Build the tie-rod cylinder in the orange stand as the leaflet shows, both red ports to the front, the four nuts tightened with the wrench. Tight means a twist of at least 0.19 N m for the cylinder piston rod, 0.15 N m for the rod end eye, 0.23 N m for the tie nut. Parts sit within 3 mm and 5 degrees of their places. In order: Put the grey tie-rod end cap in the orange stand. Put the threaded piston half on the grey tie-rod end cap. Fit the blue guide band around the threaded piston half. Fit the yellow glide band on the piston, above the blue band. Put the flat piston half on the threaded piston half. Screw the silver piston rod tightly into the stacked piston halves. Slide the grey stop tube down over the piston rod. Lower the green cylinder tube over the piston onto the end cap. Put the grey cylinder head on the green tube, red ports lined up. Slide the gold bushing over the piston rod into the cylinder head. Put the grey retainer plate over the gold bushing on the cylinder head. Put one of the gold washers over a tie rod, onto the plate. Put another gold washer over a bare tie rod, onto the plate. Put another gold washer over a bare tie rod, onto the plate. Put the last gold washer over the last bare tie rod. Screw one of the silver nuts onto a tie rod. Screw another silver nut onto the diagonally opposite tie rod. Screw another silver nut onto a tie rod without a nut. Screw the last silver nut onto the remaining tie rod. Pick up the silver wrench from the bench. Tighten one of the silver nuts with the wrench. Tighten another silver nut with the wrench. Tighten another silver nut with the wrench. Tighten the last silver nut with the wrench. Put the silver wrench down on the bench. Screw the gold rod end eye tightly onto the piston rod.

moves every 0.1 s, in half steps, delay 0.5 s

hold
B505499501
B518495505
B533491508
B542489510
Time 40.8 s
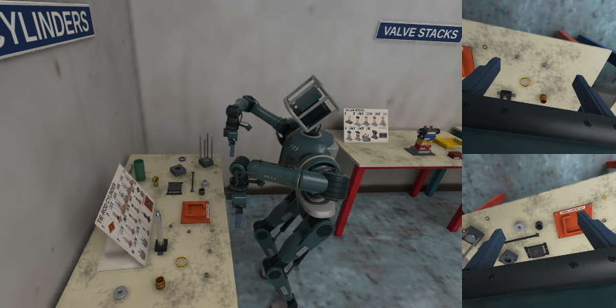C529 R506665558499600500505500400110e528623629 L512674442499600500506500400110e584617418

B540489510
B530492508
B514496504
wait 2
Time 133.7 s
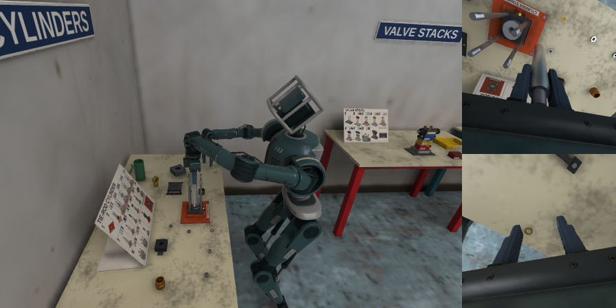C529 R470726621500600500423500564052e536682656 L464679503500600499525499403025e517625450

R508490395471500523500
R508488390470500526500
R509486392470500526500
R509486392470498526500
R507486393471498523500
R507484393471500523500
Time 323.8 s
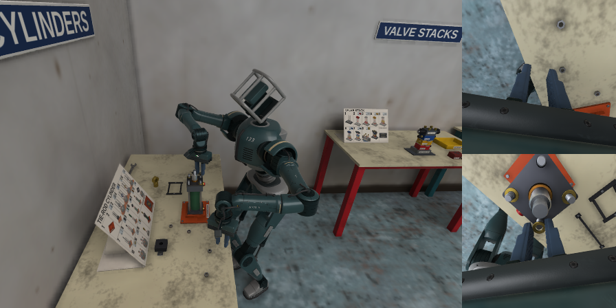C529 R468687531500600500409500541019e439631600 L500709438500600500409500541025e575652440

R500502500
hold
R500502500500500500506
hold
hold
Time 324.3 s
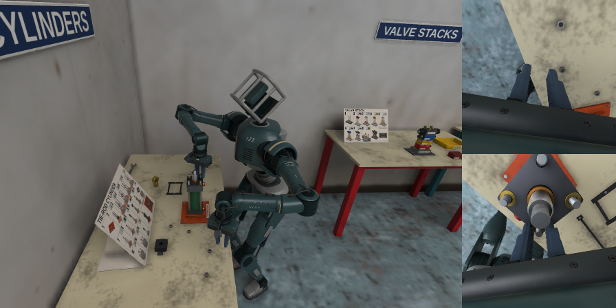C529 R468691531500600500409500541019e438632600 L500709438500600500409500541025e575652440

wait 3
R496474502
R492448508500502500500
R473448529494508502500
R452466555493516505500
R434480571492520506500
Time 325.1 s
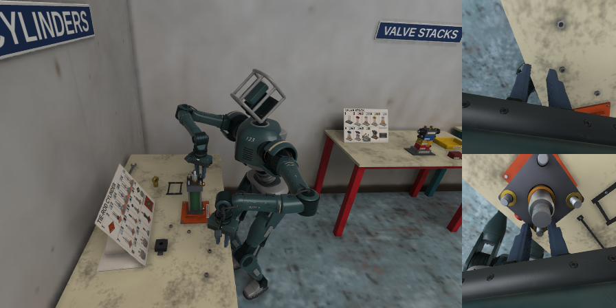C529 R468691531500600500409500541025e438632600 L500709438500600500409500541025e575652440

R430490577492520506500
R429496580492520506500
R427500580492518506500
R427502579493518505500e518518599
R425504575494520507500e523518590
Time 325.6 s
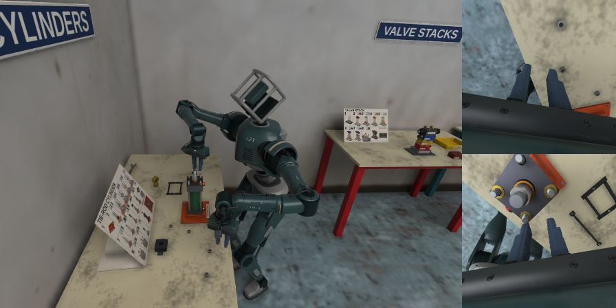C529 R460681539497600496413500548025e437628616 L500709438500600500409500541025e575652440

R422506572492520508500e525524581
R418512567492520508500e526528572
R411518561495520509500
R408520556495520509500
R407524548493520509500
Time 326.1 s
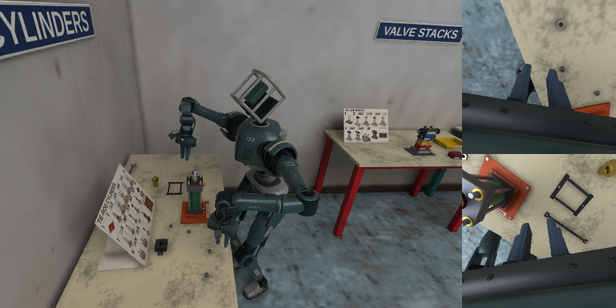C529 R440680561491599488423500564025e440634644 L500709438500600500409500541025e575652440

R405528542493520509500
R403532537495520509500
R401536528496520510500
R401540522496520510500
R400542516494520511500e484510478
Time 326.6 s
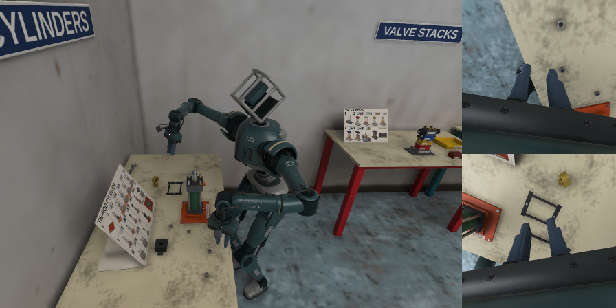C529 R416684578481597484437500577025e446641659 L500709438500600500409500541025e575652440

R401546511494520511500e481508471
R402548509496520510500
R403550506496520512500
R406554505496520512500
R411560505496520510500
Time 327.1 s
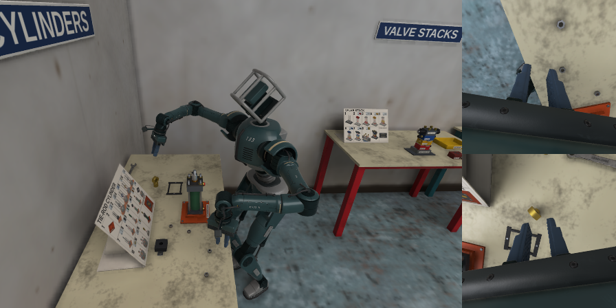C529 R389694587471594484453500588025e445646658 L500709438500600500409500541025e575652440

R415566505496520512500
R424576504496520512500
R436580503496518512500
R459576500498516510500
R479562496499514507500
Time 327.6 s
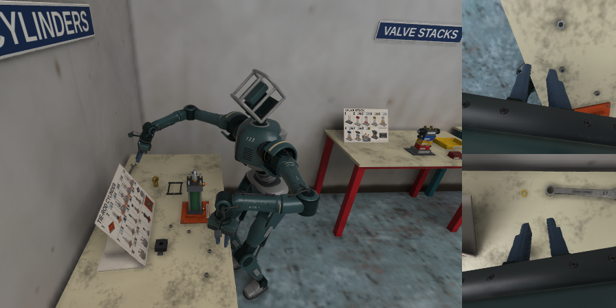C529 R365707589460591487468500595025e440650649 L500709438500600500409500541025e575652440

R491536495
R497512497499502503500
R499500498
hold
hold
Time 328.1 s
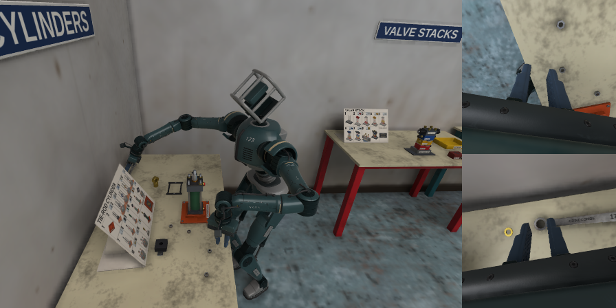C529 R345729591450586493487500599025e435663632 L500709438500600500409500541025e575652440

B502505499
B505513499
B509521499
B512526499
B513528499
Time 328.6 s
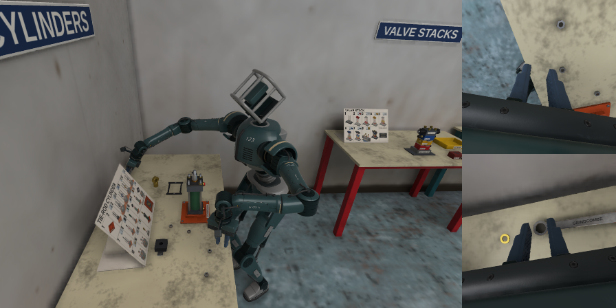C529 R345731591448585494489500599025e435664631 L500709438500600500409500541025e575652440

B512527498
B510523498
B507515499
B503506500
hold
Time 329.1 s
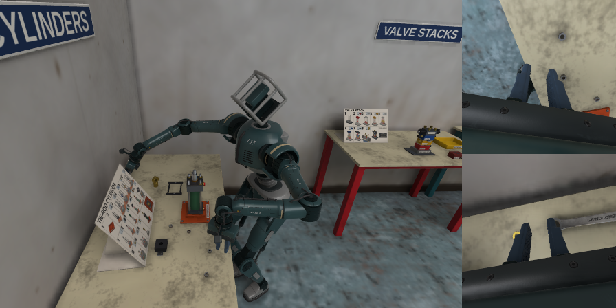C529 R346731583448585494489501599025e436663623 L500709430500600500409500541025e575652431

hold
hold
hold
hold
hold
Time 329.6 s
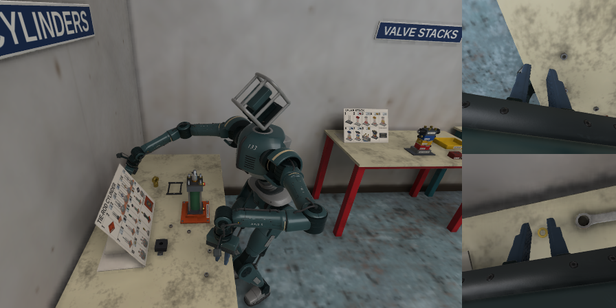C529 R346731572448585494490500599025e437663612 L500709418500600500409500541025e575652420

R500514496500500500511
R501524491
R500520494
R499506498
hold
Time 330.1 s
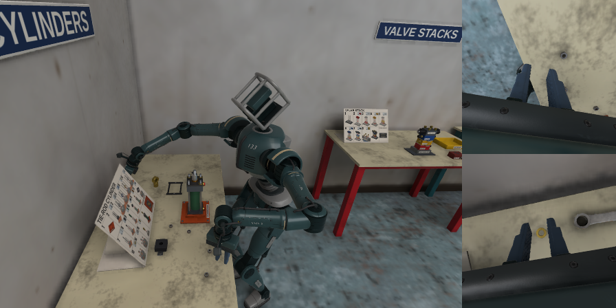C529 R346731572448585494490501599025e437663613 L500709419500600500409500541025e575652420

hold
hold
hold
R503516503
R506532504
R505538502
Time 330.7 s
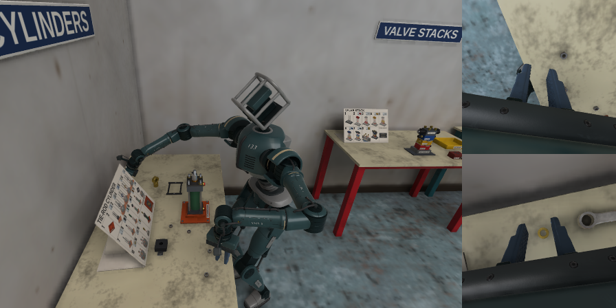C529 R346735571448585494490501599036e437665610 L500709419500600500409500541025e575652420

R503532501
R502518499
hold
R502506499500500500500
hold
hold
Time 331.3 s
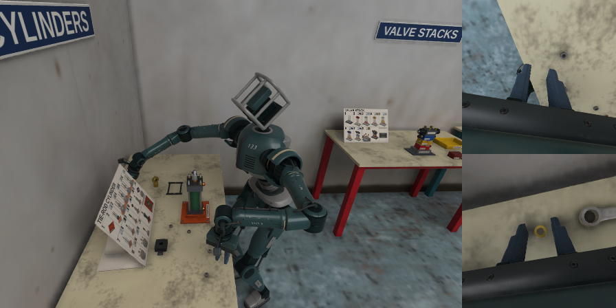C529 R347742572448585494490500599036e437669609 L500709419500600500409500541025e575652420

R502506499500500500497
hold
R500506500499500498497
hold
R500506500499500498497
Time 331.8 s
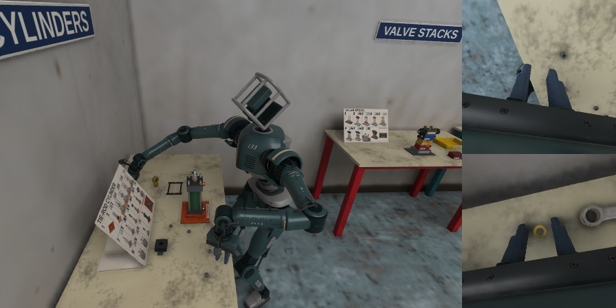C529 R347742572447585494490500599036e437669610 L500709419500600500409500541025e575652420

hold
R501506497500498500497
hold
R500506496499500498497
hold
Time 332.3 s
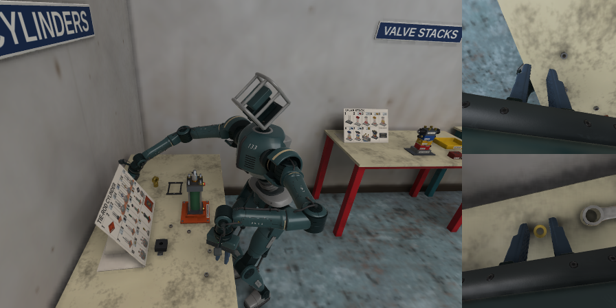C529 R347742572447585494490500600028e437669610 L500709419500600500409500541025e575652420

R501506497499500498497
hold
R501506497500500500497
hold
R500506500
